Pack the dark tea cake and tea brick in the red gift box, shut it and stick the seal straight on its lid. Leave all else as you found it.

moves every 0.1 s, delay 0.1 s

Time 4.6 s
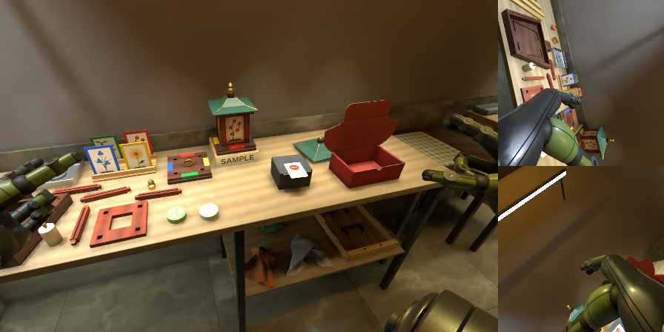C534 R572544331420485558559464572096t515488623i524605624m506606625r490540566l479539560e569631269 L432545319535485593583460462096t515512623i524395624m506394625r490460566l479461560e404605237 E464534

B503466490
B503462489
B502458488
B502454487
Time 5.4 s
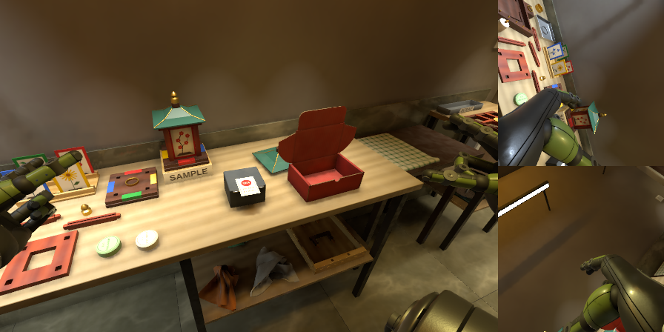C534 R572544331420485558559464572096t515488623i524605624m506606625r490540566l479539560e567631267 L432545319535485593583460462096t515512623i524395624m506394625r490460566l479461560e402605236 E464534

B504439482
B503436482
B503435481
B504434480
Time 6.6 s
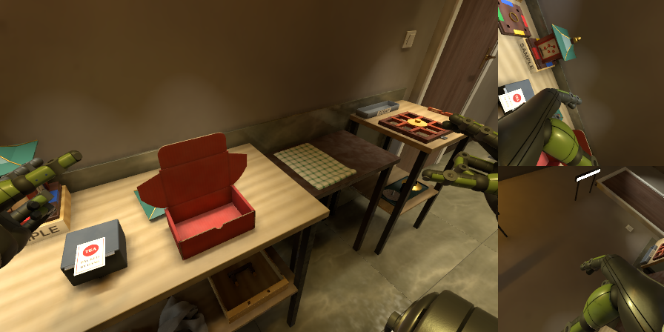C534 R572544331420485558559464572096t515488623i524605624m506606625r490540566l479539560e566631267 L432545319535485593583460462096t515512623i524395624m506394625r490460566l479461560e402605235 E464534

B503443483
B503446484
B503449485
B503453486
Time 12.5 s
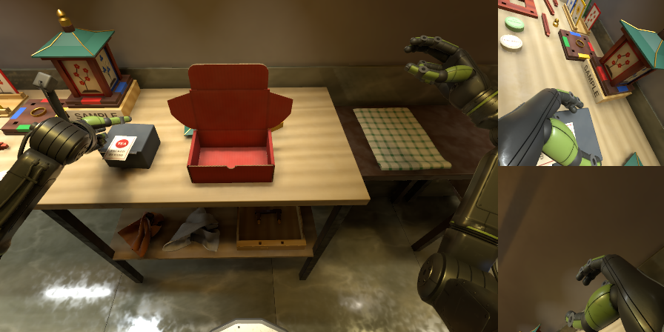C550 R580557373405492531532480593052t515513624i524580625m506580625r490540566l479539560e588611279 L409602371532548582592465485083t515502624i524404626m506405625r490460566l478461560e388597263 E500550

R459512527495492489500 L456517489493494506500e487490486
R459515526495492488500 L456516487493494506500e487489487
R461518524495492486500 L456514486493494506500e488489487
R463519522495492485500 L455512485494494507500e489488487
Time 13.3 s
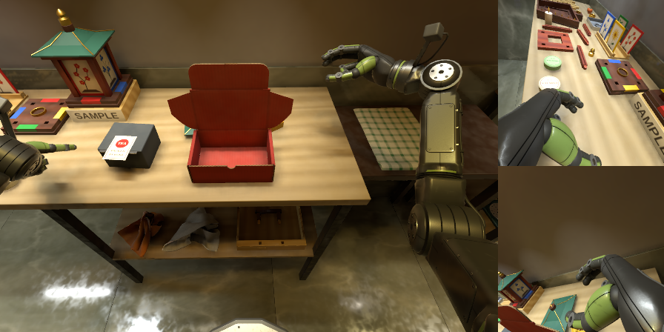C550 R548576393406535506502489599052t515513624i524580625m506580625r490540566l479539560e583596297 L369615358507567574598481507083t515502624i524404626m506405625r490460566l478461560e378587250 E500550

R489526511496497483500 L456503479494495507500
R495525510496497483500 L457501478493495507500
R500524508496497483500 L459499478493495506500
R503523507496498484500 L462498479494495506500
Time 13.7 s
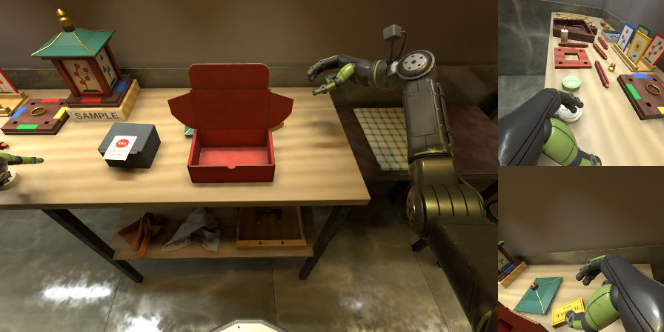C550 R544589398418557498495495600052t515513624i524580625m506580625r490540566l479539560e581589302 L349617349495574567598492515083t515502624i524404626m506405625r490460566l478461560e373579244 E500550

R503519506497499487500 L470498483496496505500
R502513504499499491500 L480498488497497504500
R502506501500500495500 L490498493
hold
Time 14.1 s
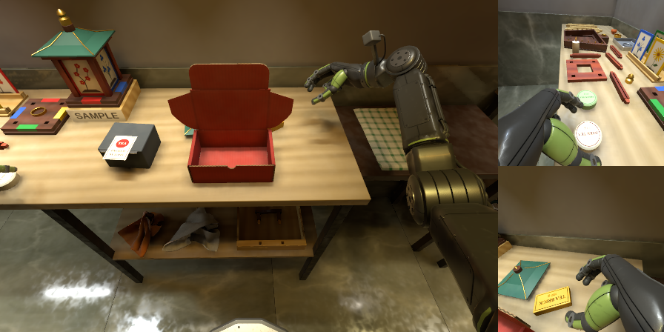C550 R545597400429570494492500600052t515513624i524580625m506580625r490540566l479539560e580584306 L337617342487577562598499521083t515502624i524404626m506405625r490460566l478461560e371574241 E500550

hold
hold
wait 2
R501498498 L501498498
L502497498
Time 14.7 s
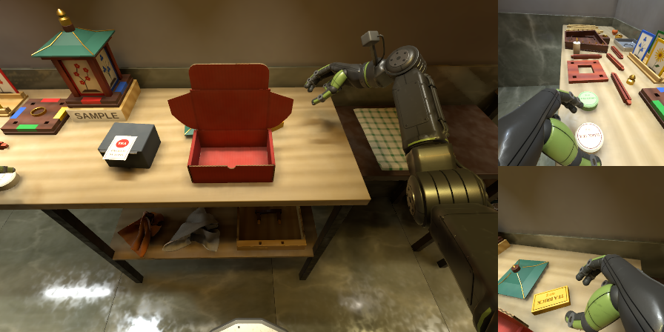C550 R545597400430571495493500600052t515513624i524580625m506580625r490540566l479539560e580584305 L337617342487577562598500521083t515502624i524404626m506405625r490460566l478461560e371573241 E500550

L502497498
hold
hold
hold
L498505505496500500500
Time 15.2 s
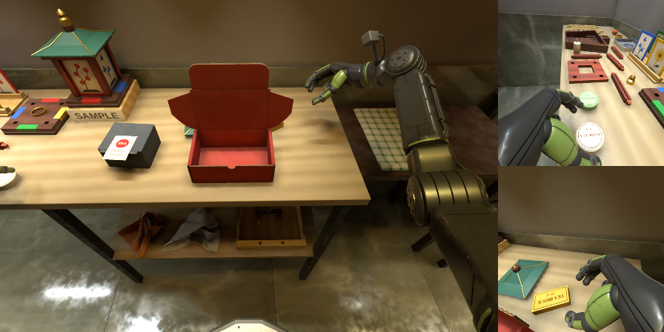C550 R545597400430571495493500600052t515513624i524580625m506580625r490540566l479539560e580584305 L337617342487577562598500521083t515502624i524404626m506405625r490460566l478461560e371573241 E500550

L496512511493500499500
R501499499 L497517513494500499500
L498518508496500499500
L500517503
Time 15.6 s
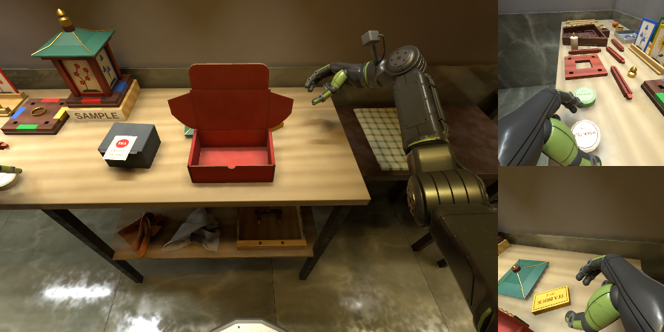C550 R545597400430571495493500600052t515513624i524580625m506580625r490540566l479539560e580584305 L335623346488583555598500521083t515502624i524404626m506405625r490460566l478461560e374580247 E500550

L501514499
L501507498
hold
Lm500499500
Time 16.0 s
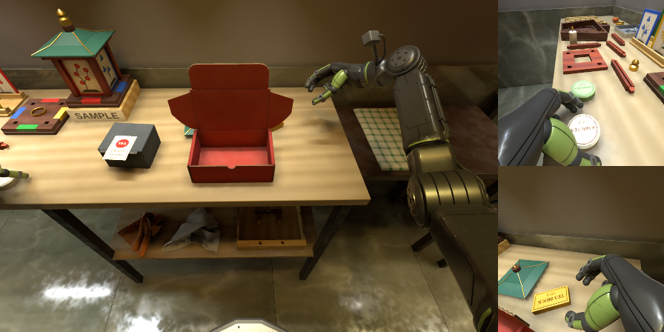C550 R545597400430571495493500600052t515513624i524580625m506580625r490540566l479539560e580584305 L335628346488583555598500521083t515502624i524404626m506405625r490460566l478461560e376583249 E500550

L501500499500500500500
L501498499
L501489499e497493501
L498478500
L488474501
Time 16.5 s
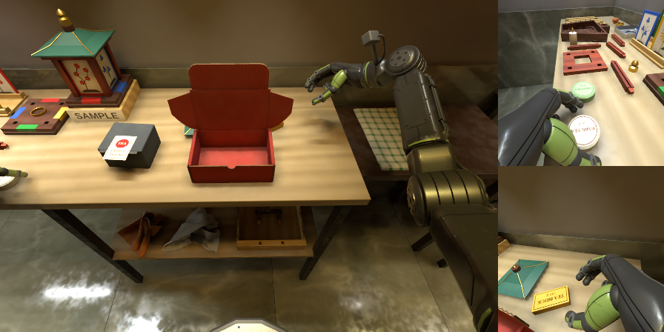C550 R545597400430571495493500600052t515513624i524580625m506580625r490540566l479539560e580584305 L335626346488583555598500521083t515502624i524404626m506404625r490460566l478461560e375582249 E500550

L477477502
L466487503
L460495504
L461501505
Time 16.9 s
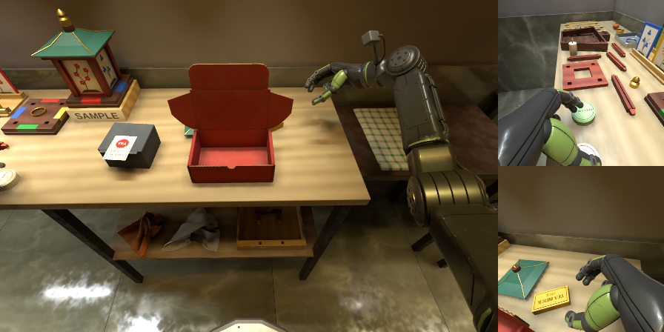C550 R545597400430571495493500600052t515513624i524580625m506580625r490540566l479539560e580584305 L323619347489583555598500521083t515502624i524404626m506404625r490460566l478461560e374579251 E500550

L465504504
L478511502
L491516500
L499518499
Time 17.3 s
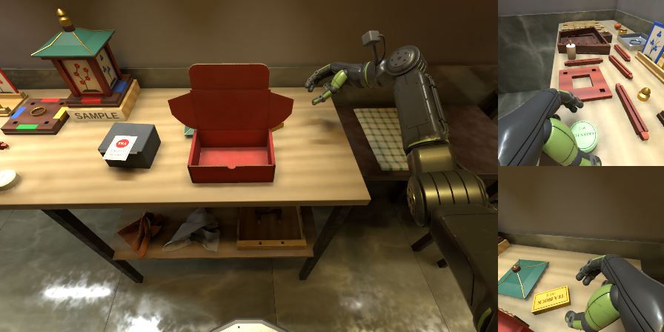C550 R545597400430571495493500600052t515513624i524580625m506580625r490540566l479539560e580584305 L311623349489583554598499521083t515502624i524404626m506404625r490460566l478461560e377581259 E500550

L501516499
L501509499
L501502499
hold
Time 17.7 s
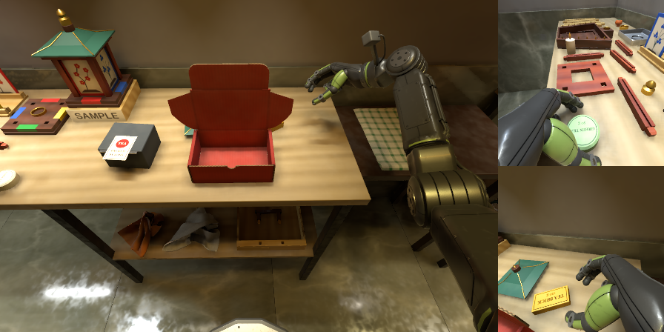C550 R545597400430571495493500600052t515513624i524580625m506580625r490540566l479539560e580584305 L310628349488583555598500521083t515502624i524404626m506404625r490460566l478461560e379583261 E500550

hold
L501489499
L502479499
L507472498e492488492
L515473496
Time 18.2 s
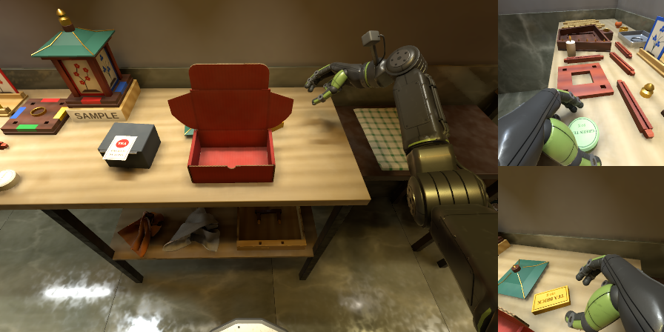C550 R545597400430571495493500600052t515513624i524580625m506580625r490540566l479539560e580584305 L311624349488583555598500521083t515502624i524404626m506404625r490460566l478461560e378582260 E500550

L526482495
L536492494
L541498494
L540500494
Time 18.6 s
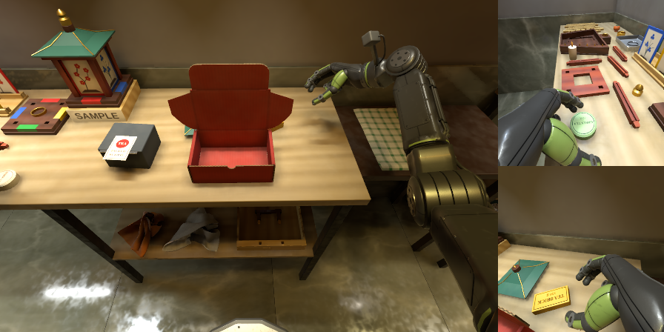C550 R545597400430571495493500600052t515513624i524580625m506580625r490540566l479539560e580584305 L321617348488583555598500521083t515502624i524404626m506404625r490460566l478461560e375579253 E500550

L532506495
L522512497
L512516498
L504517499
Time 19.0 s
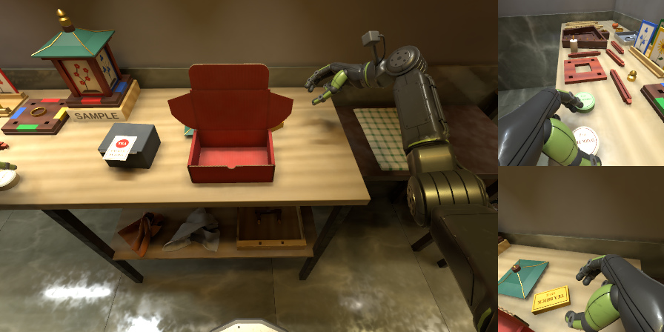C550 R545597400430571495493500600052t515513624i524580625m506580625r490540566l479539560e580584305 L334620346488583555598500521083t515502624i524404626m506404625r490460566l478461560e374580249 E500550

L501516499
L501514499
L501507499
hold
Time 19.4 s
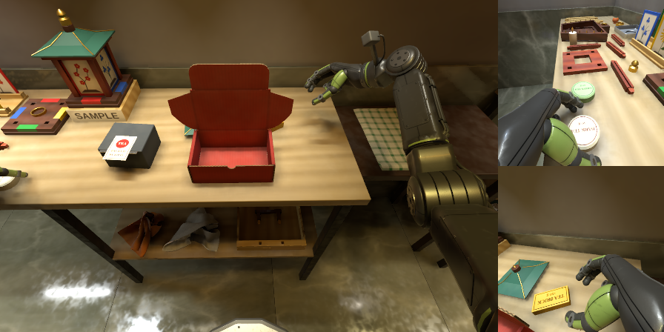C550 R545597400430571495493500600052t515513624i524580625m506580625r490540566l479539560e580584305 L335628346488583555598500521083t515502624i524404626m506404625r490460566l478461560e376583249 E500550

hold
L501500499
Lt500494500i500505500m499506500
Lt500488500i500511500m499512500
Lt500488500i500511500m499513500
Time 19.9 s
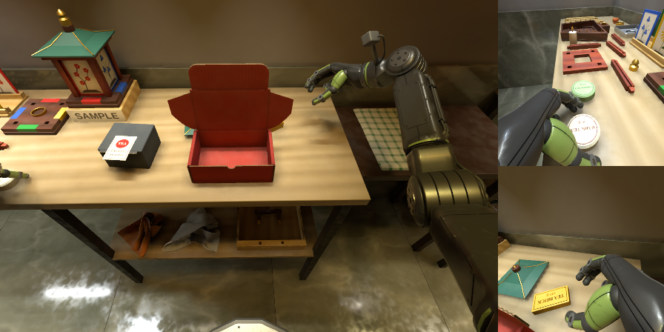C550 R545597400430571495493500600052t515513624i524580625m506580625r490540566l479539560e580584305 L335628346488583555598500521082t515501624i524405626m507404625r490460566l478461560e376584249 E500550

Lt500489500i500511500m500513501
Lt500496500i500504500m500505501
Lt500496500i500504500m500505500
Lt500499500i500501500m499502500
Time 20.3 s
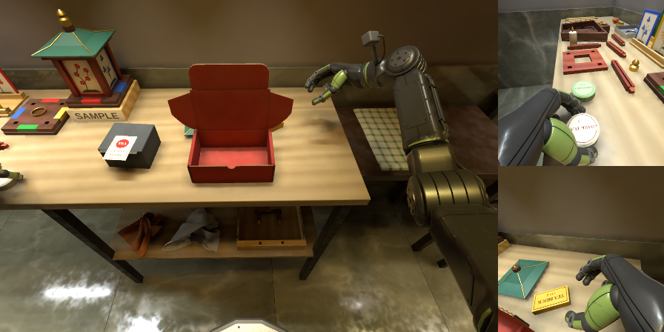C550 R545597400430571495493500600052t515513624i524580625m506580625r490540566l479539560e580584305 L335628346488583555598500521056t515488624i524418626m507416625r490460566l478461560e376584249 E500550

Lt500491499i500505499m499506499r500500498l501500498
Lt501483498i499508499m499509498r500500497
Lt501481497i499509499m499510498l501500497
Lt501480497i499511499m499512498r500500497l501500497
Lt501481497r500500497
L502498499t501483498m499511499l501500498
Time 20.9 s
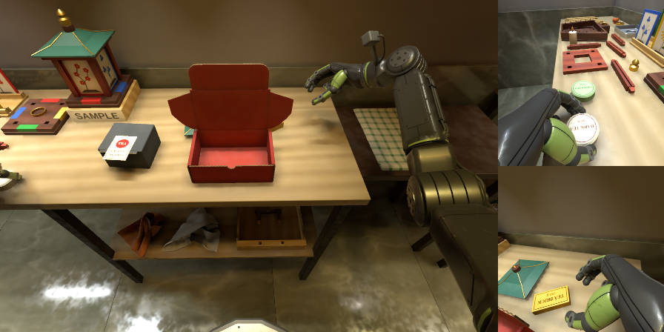C550 R545597400430571495493500600052t515513624i524580625m506580625r490540566l479539560e580584305 L335628346488583555598500521052t515485624i523420625m507418625r490460563l479461557e376584249 E500550

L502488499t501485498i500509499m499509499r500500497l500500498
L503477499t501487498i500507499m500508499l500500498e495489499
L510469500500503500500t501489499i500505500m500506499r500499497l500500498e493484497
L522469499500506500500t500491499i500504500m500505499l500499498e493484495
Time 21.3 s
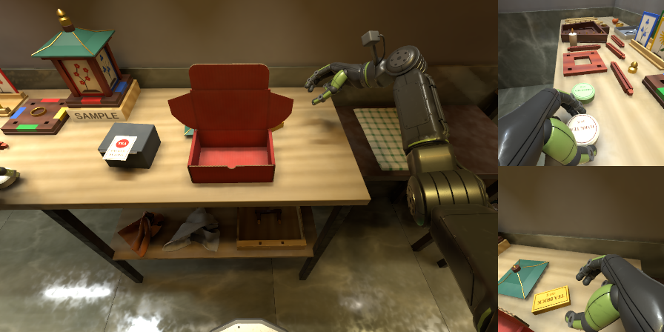C550 R545597400430571495493500600052t515513624i524580625m506580625r490540566l479539560e580584305 L336624346488583555598500521052t515486624i524421625m506419625r490460559l479461554e375581249 E500550

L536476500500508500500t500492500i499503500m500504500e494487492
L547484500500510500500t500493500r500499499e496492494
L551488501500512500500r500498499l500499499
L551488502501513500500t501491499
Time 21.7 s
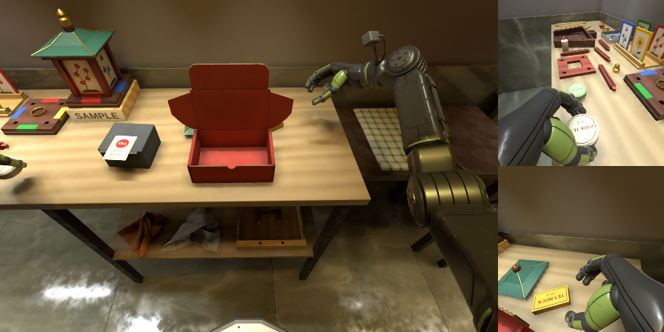C550 R545597400430571495493500600052t515513624i524580625m506580625r490540566l479539560e580584305 L350614347495583555600500510053t515487625i524420625m506418626r490459557l478460552e372575246 E500550

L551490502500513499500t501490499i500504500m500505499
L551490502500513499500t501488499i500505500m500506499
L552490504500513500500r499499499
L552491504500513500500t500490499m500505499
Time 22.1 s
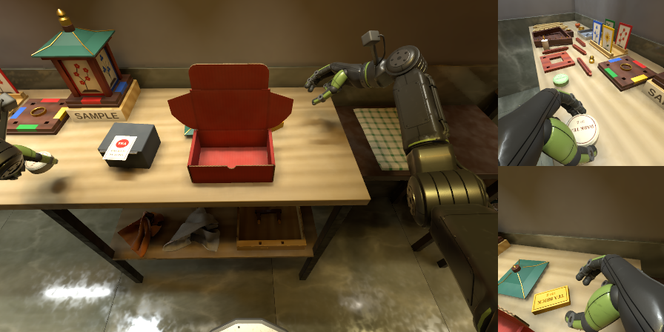C550 R545597400430571495493500600052t515513624i524580625m506580625r490540566l479539560e580584305 L373610349506583556600500490053t515487625i524420626m506418626r490457557l478459552e372576246 E500550

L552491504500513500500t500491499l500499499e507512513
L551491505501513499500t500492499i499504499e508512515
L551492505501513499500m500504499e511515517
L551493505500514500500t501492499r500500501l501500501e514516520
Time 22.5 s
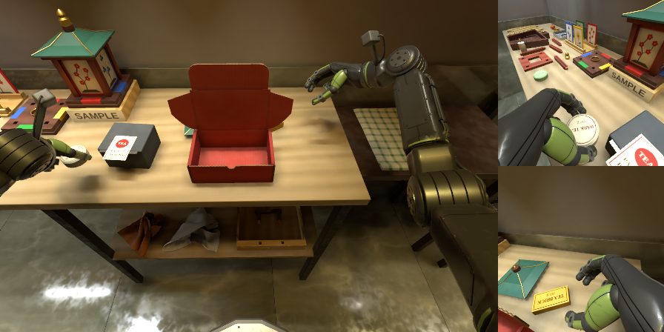C550 R545597400430571495493500600052t515513624i524580625m506580625r490540566l479539560e580584305 L395607351516583554596500472053t515487625i524421626m506419626r490457556l478458551e376582252 E500550

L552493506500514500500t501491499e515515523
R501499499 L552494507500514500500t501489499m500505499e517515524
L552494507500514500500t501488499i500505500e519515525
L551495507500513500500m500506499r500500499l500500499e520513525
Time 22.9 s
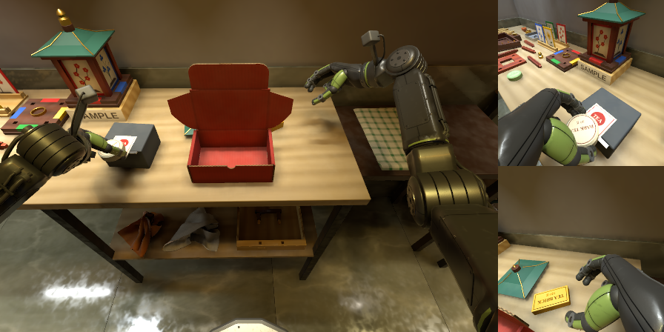C550 R545597400430571495493500600052t515513624i524580625m506580625r490540566l479539560e580584305 L418605354526583549588500453053t515487624i523421625m506419625r490457557l478458552e382589261 E500550

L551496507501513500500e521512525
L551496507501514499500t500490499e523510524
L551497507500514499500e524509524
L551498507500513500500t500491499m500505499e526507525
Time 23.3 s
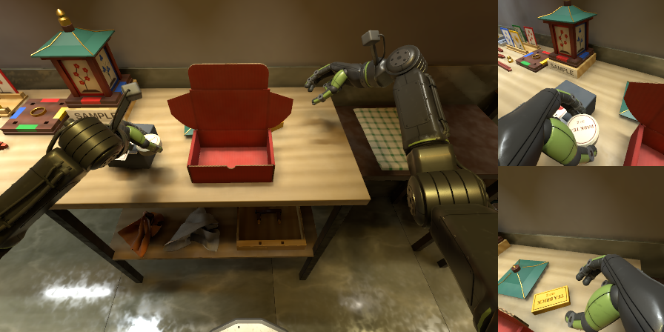C550 R545597400430571495493500600052t515513624i524580625m506580625r490540566l479539560e580584305 L440604358536583543577500436052t515487624i524421625m506419625r490457556l478458551e391594272 E500550

L551499507500513500500i499504499e527506524
L551499508500514500500e527505523
L551499508501514500500t501491499e528504522
L551499508501513499500t501490499i499504500e529502521
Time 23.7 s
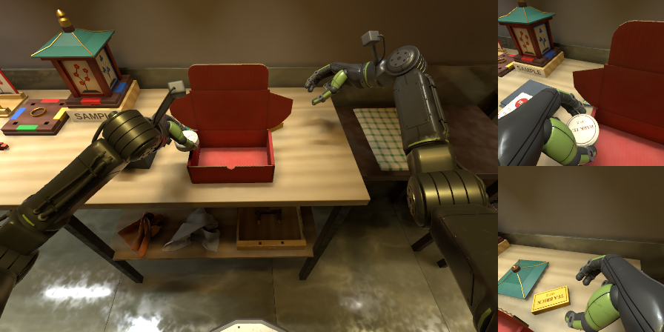C550 R545597400430571495493500600052t515513624i524580625m506580625r490540566l479539560e580584305 L463604362544583534562500422053t515487624i524421625m506419625r490457556l478458551e402597283 E500550

L551500507500513499500t501488499i499505500e529501520
L550501507500513500500e530500519
L549501507500513500500e530499517
L546501507501512500500t500489499e529497515
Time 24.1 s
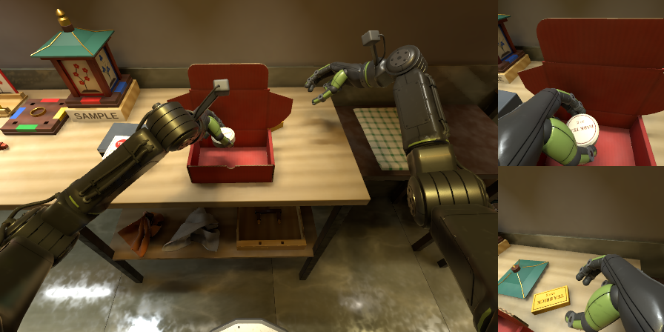C550 R545597400430571495493500600052t515513624i524580625m506580625r490540566l479539560e580584305 L485605366550583525545500411052t515487624i523420625m506419625r490457556l478458551e415597292 E500550

L537501505501509500500e523498511
L525500503500506499500
L512500501500503499500
L503499499
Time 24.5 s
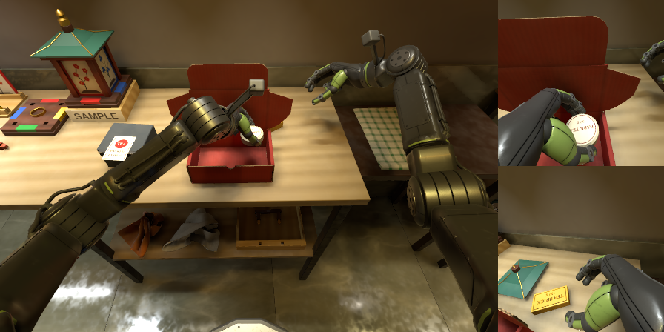C550 R545597399430571495493500600052t515513624i524580625m506580625r490540566l479539560e579584305 L502606368553583518532500405052t515487624i523420625m506418625r490457556l478458551e425596297 E500550

Lt501490499
hold
Li500505500
hold
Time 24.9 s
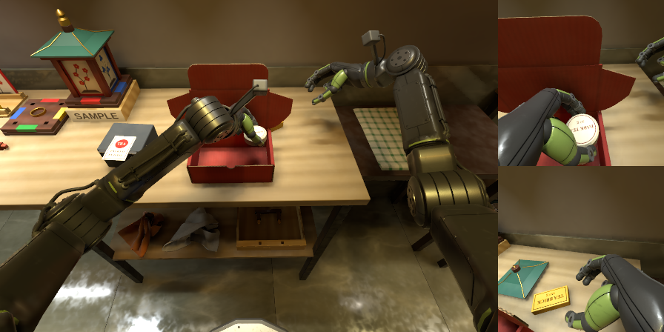C550 R545597399430571495493500600052t515513624i524580625m506580625r490540566l479539560e580584305 L503606368553583517531500405052t515487624i523420625m506418625r490457556l478458551e426596297 E500550

L498499499
L497499499t500491499
hold
hold
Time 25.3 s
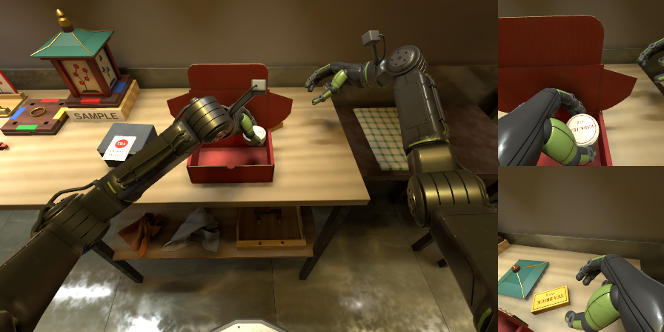C550 R545597399430571495493500600052t515513624i524580625m506580625r490540566l479539560e580584305 L502606368553583518532500405052t515487624i524421626m506419625r490457556l478458551e425596297 E500550

hold
L499510498500501500500
L498521498
L498530498i499504499
L499531498
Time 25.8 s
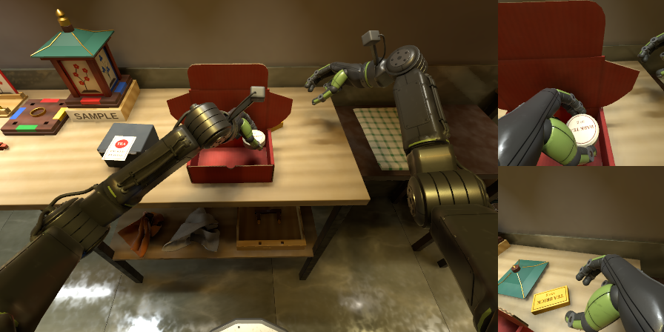C550 R545597399429571495493500600052t515513624i524580625m506580625r490540566l479539560e579584305 L502611368553583517531500405052t515487624i524421626m506419625r490457556l478458551e424598295 E500550

L499530498
L499527499t501490499m501505499e498507493
L500519499t501489499i499505500e499504495
L499511499
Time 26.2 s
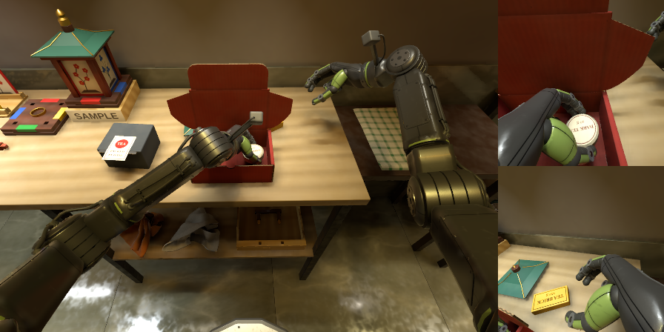C550 R545597399430571495493500600052t515513624i524580625m506580625r490540566l479539560e580584305 L502624368553583517531500405053t515487624i523421625m506419625r490457556l478458551e424603291 E500550

L500505499
hold
hold
hold
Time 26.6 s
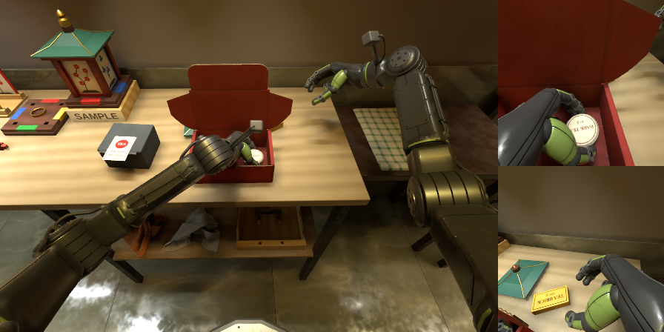C550 R545597399430571495493500600052t515513624i524580625m506580625r490540566l479539560e580584305 L502628368553583517531500405052t515487624i523421625m507419625r490457556l478458551e424605289 E500550

Lt500495500i500502500m500503500
L499499499t500499500i500501500m500501500
Lt500502500i500498500m500498500
L499498499t500504500i500496500m500496500
L499487497t500504500i500495500m500495500
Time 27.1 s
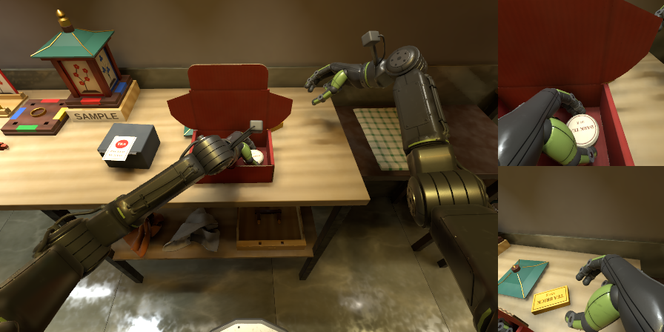C550 R545597399430571495493500600052t515513624i524580625m506580625r490540566l479539560e579584305 L502628368553583517531500405056t515489624i523419626m507417625r490457556l478458551e424605289 E500550

L499474496m500497500
L499464495i500497500r500502504l501502504
L498460495r500501503l500501503
L488462494501500500500m499500500r500502507l501502506e489486509
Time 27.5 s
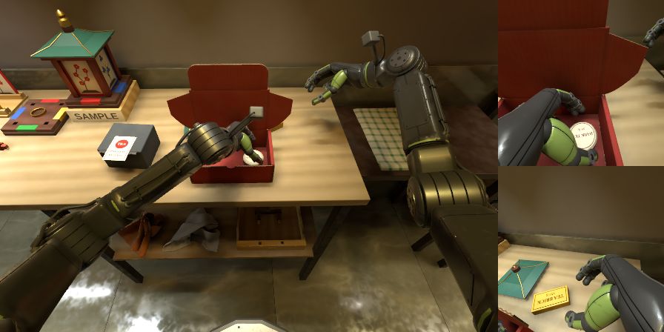C550 R545597400429571495493500600052t515513624i524580625m506580625r490540566l479539560e580584305 L502616367553583517531500405063t515492624i523415626m507414625r490458558l478459553e424602292 E500550

L476466493r500500504l500501503e479487503
L462476492502498499500r500500504l500500503e470492492
L453485492503497498500r500500502l500500502e463496482
L449491492503497498500r500500502e459496477
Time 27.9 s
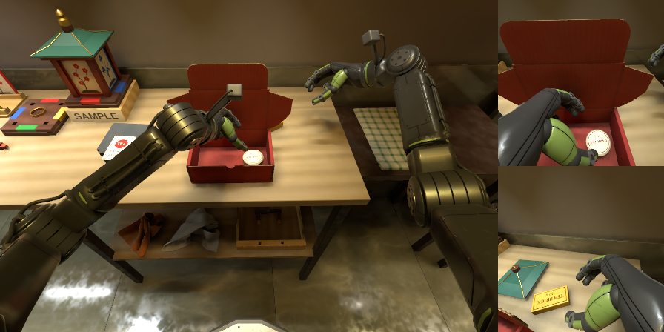C550 R545597399429571495493500600052t515513624i524580625m506580625r490540566l479539560e579584305 L489604364553582521533502406064t515492624i523414626m506414625r490459563l478460557e415597292 E500550

L449491493503498498500r500500502
L449491493502498498500r500500502l501500501
L449490492502497498500r500501501
L450490492503497499500r500501501
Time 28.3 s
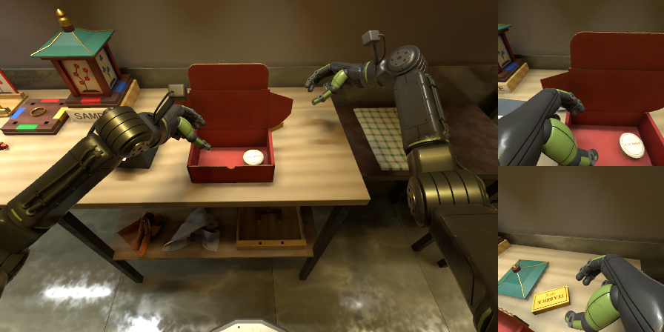C550 R545597400430571495493500600052t515513624i524580625m506580625r490540566l479539560e580584305 L467600361555579526537505407064t515492624i523414626m506414625r490459565l478460559e398595281 E500550

L450490492503497499500
L450490493503497498500e466478466
L450491493503497498500
L451491493503497498500l500501501
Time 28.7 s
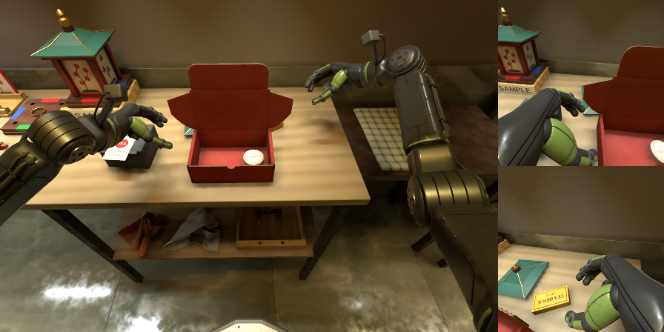C550 R545597400430571495493500600052t515513624i524580625m506580625r490540566l479539560e580584305 L446596358555577532541509409064t515492624i523414626m506414625r490460566l479460559e383587266 E500550

L454491493502497499500
L463492494502498499500
L475494496
L488497498501499500500
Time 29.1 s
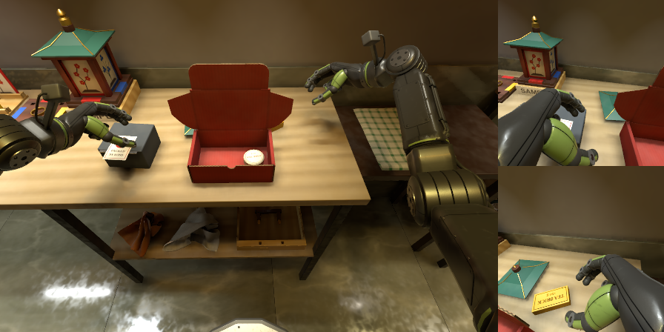C550 R545597400430571495493500600052t515513624i524580625m506580625r490540566l479539560e580584305 L428592355556574537544511411064t515492624i523414626m506414625r490460566l478461560e373575252 E500550

hold
L501499499
hold
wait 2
L502499498
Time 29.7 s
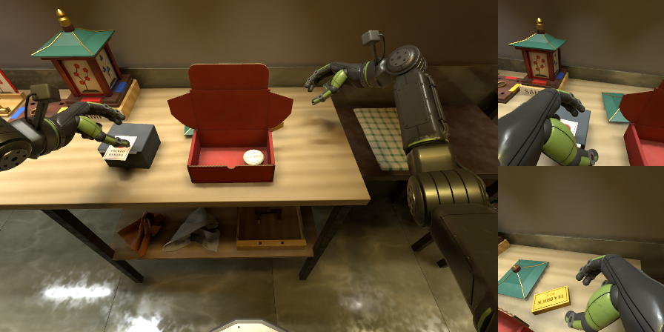C550 R545597400430571495493500600052t515513624i524580625m506580625r490540566l479539560e580584305 L426592355555574538545512411064t515492624i523414626m506414625r490460566l478461560e372573249 E500550

hold
hold
hold
B503500500
B513500501
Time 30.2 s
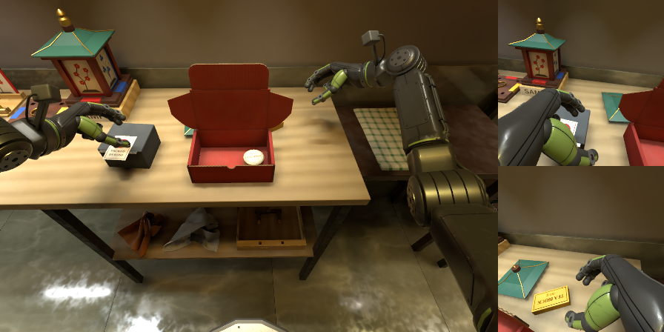C550 R545597400430571495493500600052t515513624i524580625m506580625r490540566l479539560e580584305 L426592355555574538545512411064t515492624i523414626m506414625r490460566l478461560e372573249 E500550

B527500503
B538500505
B544499505
B546499505
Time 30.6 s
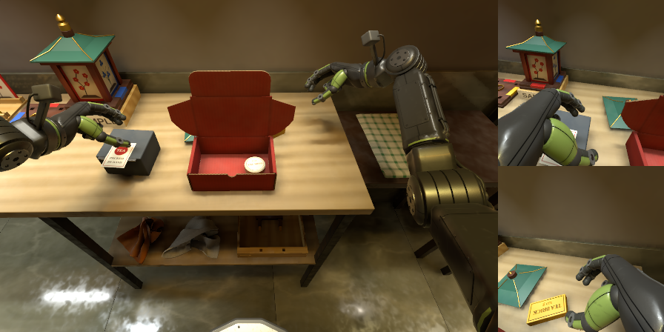C550 R545596401430571495493499600052t515513624i524580625m506580625r490540566l479539560e580584307 L426592356555574538545512411064t515492624i523414626m506414625r490460566l478461560e372573252 E500550

B541499505
B532500504
B519500502
hold
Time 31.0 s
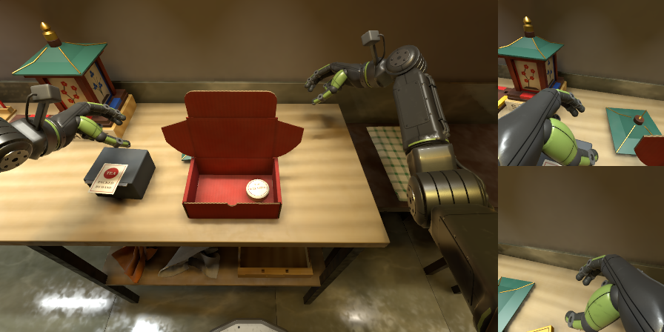C551 R545597399430571495493500600052t515513624i524580625m506580625r490540566l479539560e580584303 L426592354555574537545511411064t515492624i523414626m506414625r490460566l478461560e372572247 E500550

hold
hold
hold
hold
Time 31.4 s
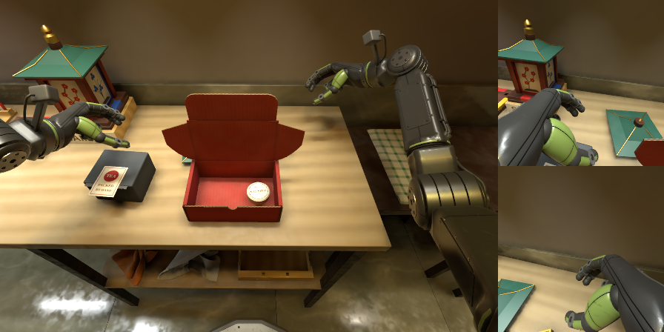C550 R545596399430571495493499600052t515513624i524580625m506580625r490540566l479539560e580585306 L426591354555574538545512411064t515492624i523414626m506414625r490460566l478461560e371572250 E500550

hold
hold
hold
L501498497
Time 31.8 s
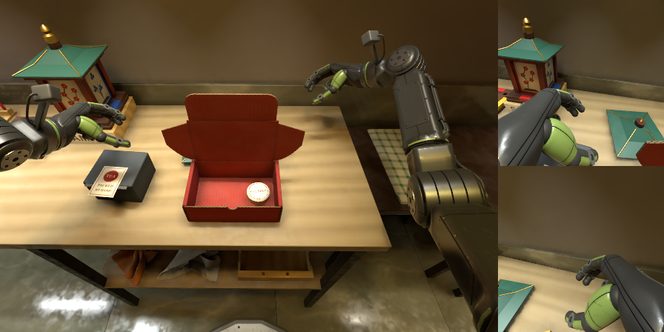C550 R545597400430571495493500600052t515513624i524580625m506580625r490540566l479539560e580584305 L426592355555574538545512411064t515492624i523414626m506414625r490460566l478461560e372573249 E500550

hold
R498501497500499500500t500491500i500509500m500510500
R492506492500495500500t500486500i500514500m500514500
R485513486500491500500
